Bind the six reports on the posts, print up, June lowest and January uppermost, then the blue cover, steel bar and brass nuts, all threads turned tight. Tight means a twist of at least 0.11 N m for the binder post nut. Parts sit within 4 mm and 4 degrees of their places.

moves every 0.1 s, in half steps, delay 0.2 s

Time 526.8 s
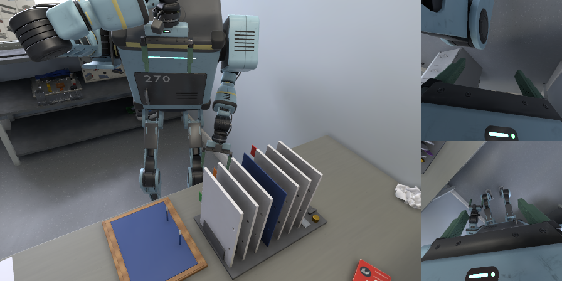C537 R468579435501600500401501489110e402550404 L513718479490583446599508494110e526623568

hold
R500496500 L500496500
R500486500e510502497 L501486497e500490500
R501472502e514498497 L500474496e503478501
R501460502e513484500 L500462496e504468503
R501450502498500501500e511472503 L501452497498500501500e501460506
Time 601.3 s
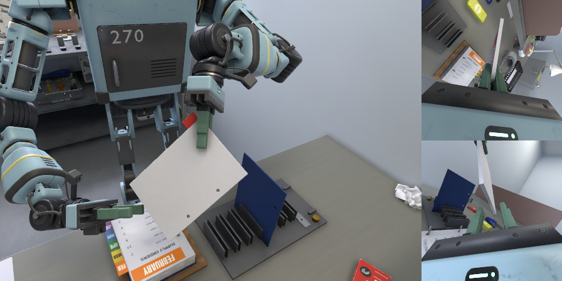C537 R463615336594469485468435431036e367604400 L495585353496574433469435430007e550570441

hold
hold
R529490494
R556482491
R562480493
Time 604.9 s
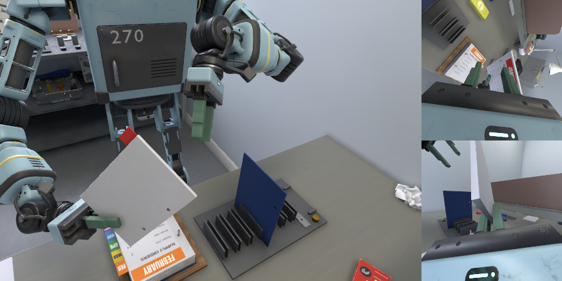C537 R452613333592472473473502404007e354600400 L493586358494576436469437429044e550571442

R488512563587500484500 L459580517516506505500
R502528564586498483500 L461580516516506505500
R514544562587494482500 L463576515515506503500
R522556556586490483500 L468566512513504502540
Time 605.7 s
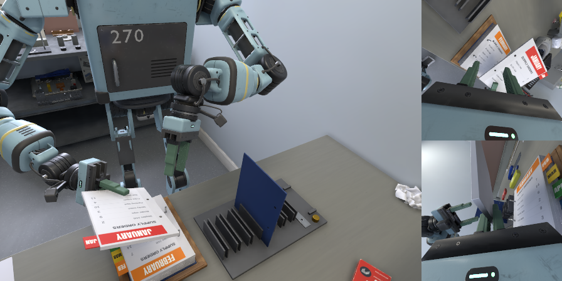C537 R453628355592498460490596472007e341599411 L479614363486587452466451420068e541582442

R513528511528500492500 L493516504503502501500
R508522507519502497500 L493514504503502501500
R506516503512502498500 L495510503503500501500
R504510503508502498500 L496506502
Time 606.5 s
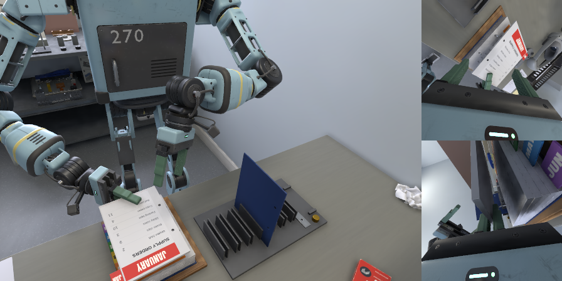C537 R457638359592505461497600505007e345601410 L476620365485589456466454418096e539584442

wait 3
R514498509497500499500 L529490512497506486460
R525498518496500497500 L561480527493512470460
R522500516 L589470542490516455460
R507504505 L603466550489518445460
R500506500 L609460549491522439460
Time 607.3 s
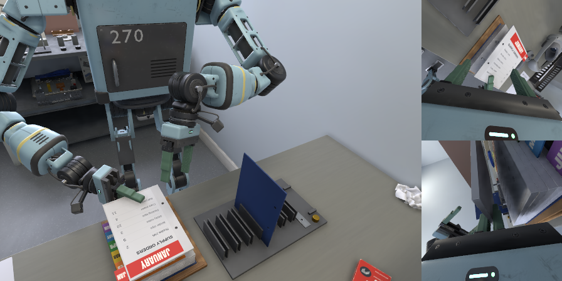C537 R461638361592504461498600504007e347604412 L485617369496588454454457422074e547579445

R498506501 L611458544495524437474
R500506500 L606462526497526443500
R500510500 L594466508499528451500
R500512500 L572472496498524461500
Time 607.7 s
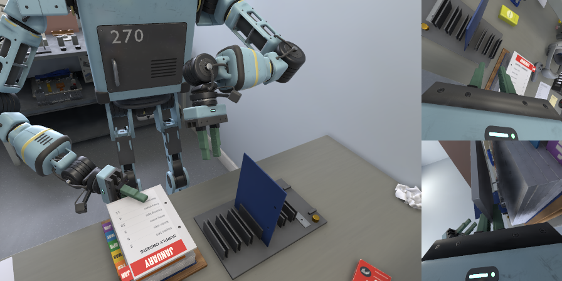C537 R461640361592504461498600504007e348604412 L511608379528579445425482437026e560568451

R500514500 L552478491497518472500
R500516500 L526488493499510485500
R500514500 L508496498
R500508500
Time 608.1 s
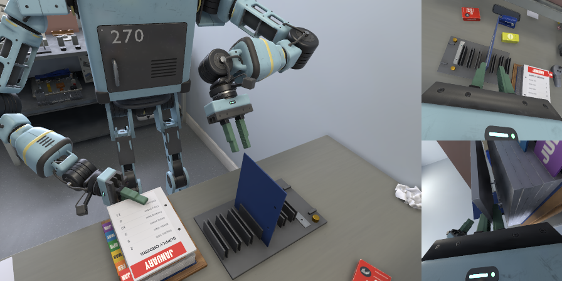C537 R461643361592504461498600504007e349604412 L522603378536571440415499448026e566562456

hold
hold
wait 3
R500504500
hold
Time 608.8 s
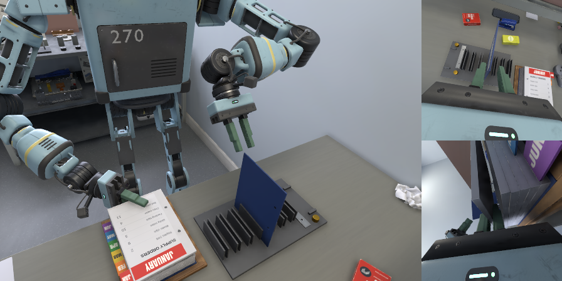C537 R461644361592503461498600504007e350605412 L523603378536571440415500448026e566562456

hold
hold
R500498500501500502510 L514524479500502500500
R500496500501500502507 L526546459
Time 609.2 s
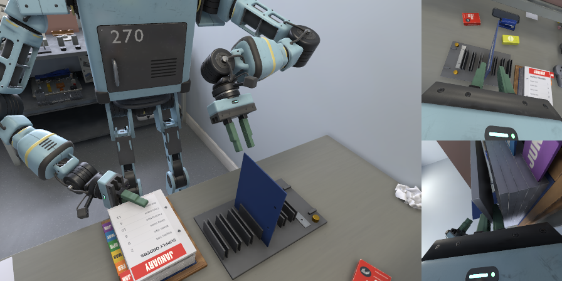C537 R461644361592502461499600503007e350605412 L523603378536571440415500448026e566562456

R502496499 L527552457
R498502501 L522544464
R483500507 L516528474
R464502517 L511518486497500499474
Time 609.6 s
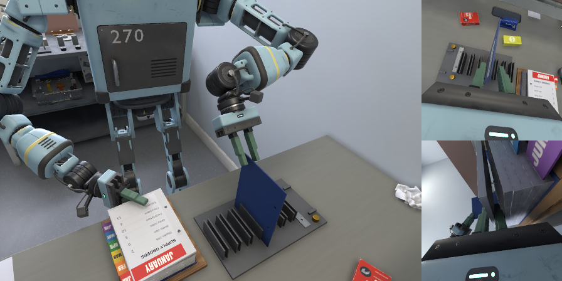C537 R461643361592503461498600504013e349605412 L528613369536571440414500449026e564565455

R435502527 L503508494
R416500534
R433480528
R460462514496500500500
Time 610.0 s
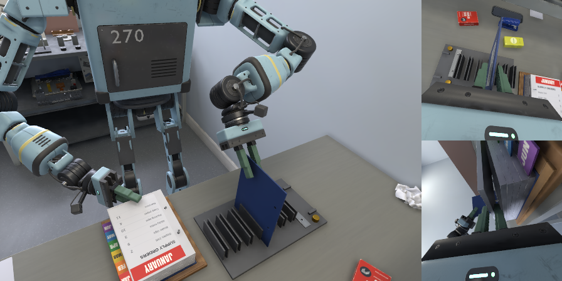C537 R451644366592504461497600504014e339600416 L529616367536570439414499449006e564566455

R478454498468498508500
R484456486439494516500 L502498499
R486460478421494521500 L500484500
R491464473414494522522 L500462500
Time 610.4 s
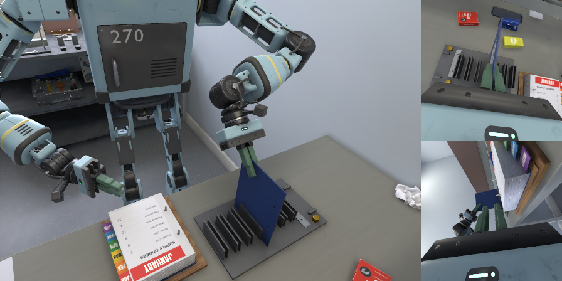C537 R442635367593500462492598480014e332595417 L529615367536570439414499449003e564566455

R496468471413494523500 L500430500e512462492
R500468466410496522500 L495408496498498505500e511452490
R507468461409496520500 L468406487493488531500
R513470455411498519500 L437416474485476557500
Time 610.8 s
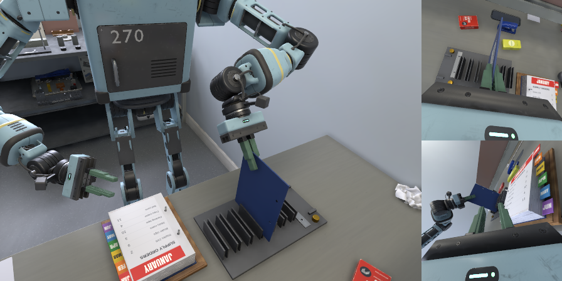C537 R441628362594495467480569430036e332594415 L529604367536570439414499448003e566559454

R522474448410500517500 L411438463482470570500
R531472443411502515500 L401452457482468570500
R544474441412504509500 L405470457488470563500
R554478443415506506500 L415484463491474556500
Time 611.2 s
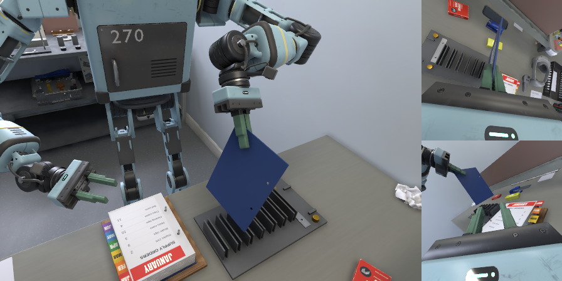C537 R444621351596488474475506403036e339597409 L514588361516575436434460437003e560561447

R559482449426506500500 L433496471493482544500
R559484458439504496500 L450500478496490531500
R553490468454504494500 L473500487498496517500
R541494479468504494500
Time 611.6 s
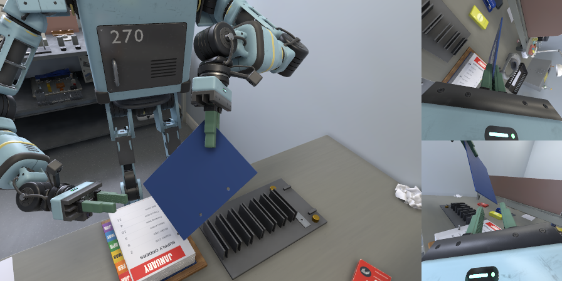C537 R457617339595475482471446421036e358603403 L496585353496574433467436431003e552567441

R522498491482502496500
R507498496
hold
L498500501
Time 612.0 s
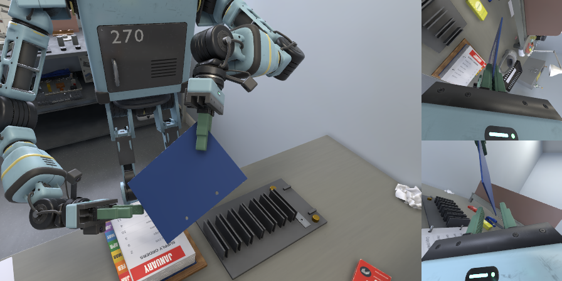C537 R463616336594470485468435431036e367604400 L496585353495574433469435431003e551567441

R504498500
R528492497501502502500
R550482492
R554480492501502502500
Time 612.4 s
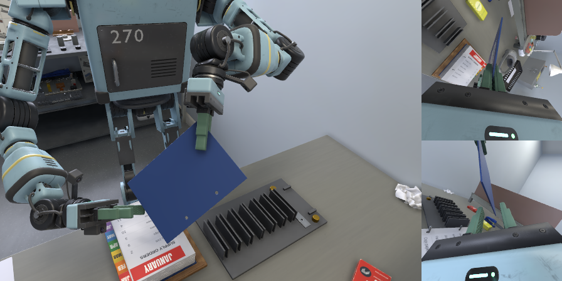C537 R467614335594470484468435431036e368604400 L495585353495574433469435431003e551567441

R548484493
R534490496503502501500
R519494497501502502464
R509496500
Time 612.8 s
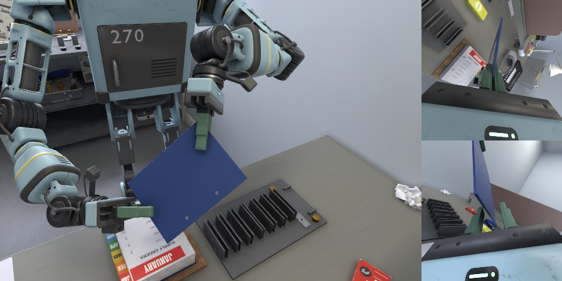C537 R476611334594471483468436431036e375604398 L495585353495574433469435431003e551567441

hold
hold
R499500498
hold
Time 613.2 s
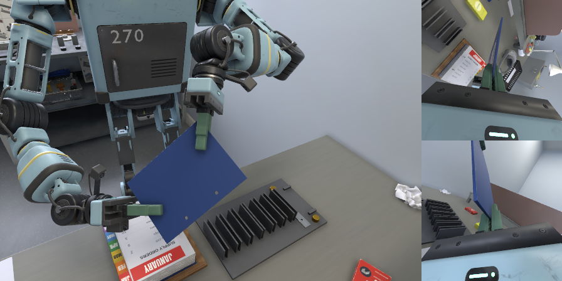C537 R477611334594472483468435431003e375604398 L495585353495574432469435431003e551567441

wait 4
L501500502500498500540
L501500502500498500540
L502500499502500499540
L500500500502500499526
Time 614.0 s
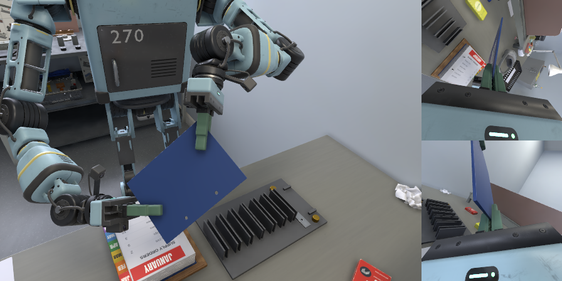C537 R477611334594472482468435431003e375604397 L495585353496573432470434431025e551568441

L498500501500500500500
hold
L500500500
hold
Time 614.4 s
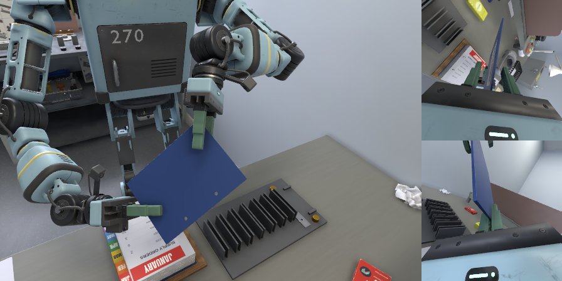C537 R477611334594472482468435431003e375604398 L495585353496574433469435431044e551567441

R494506497 L502494504
R482518491 L501486511
R468532485 L500480518
R453546479 L501478520
R433534483521496493500 L501482515
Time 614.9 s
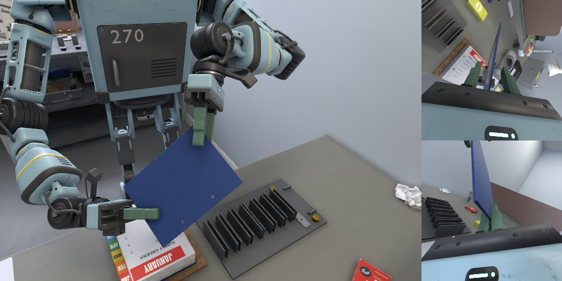C537 R473615332594472482468435431003e375604397 L495582355495574432469435431044e552566442

R411496494557486484500
R403470512583480477500 L494510505503502501500
R412462534591478475500 L483530507505502502500
R431470549592480477500 L476550510510502502500
